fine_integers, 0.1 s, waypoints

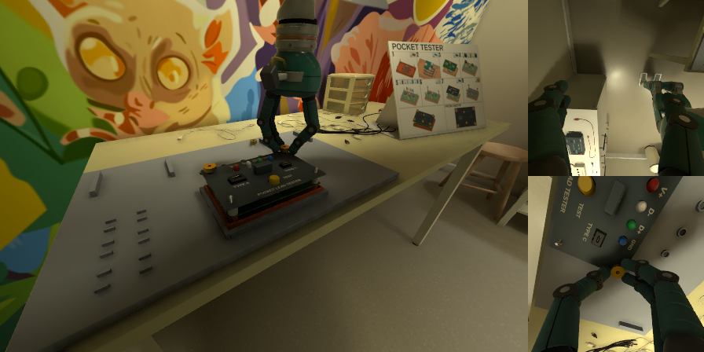R 440 -256 75, 4 1 -100, 86 50 4, 14, tips 0 -16 146, 12 15 146, -12 15 146. L 338 506 386, 0 0 -100, 0 -100 0, 126, tips 0 75 145, 12 -74 147, -12 -74 147. Base. Head -31 31. Camera 174 -47 206, 73 -44 -51, -52 -86 0
43997,-25585,7498,15562,26983,442,1400,0,-1587,14560,1151,1528,14634,-1152,1518,14648,33784,50600,38580,-31409,-13,15,12610,0,7514,14544,1152,-7409,14653,-1151,-7409,14653,0,0,0,-5442,5399

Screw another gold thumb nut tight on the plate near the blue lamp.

44031,-25591,7549,14264,27695,522,851,0,-1500,14554,1151,1128,14634,-1152,1018,14648,33767,50620,38630,-31412,-3,-6,12610,0,7514,14544,1152,-7409,14653,-1152,-7410,14652,-3,34,1,-5418,5398
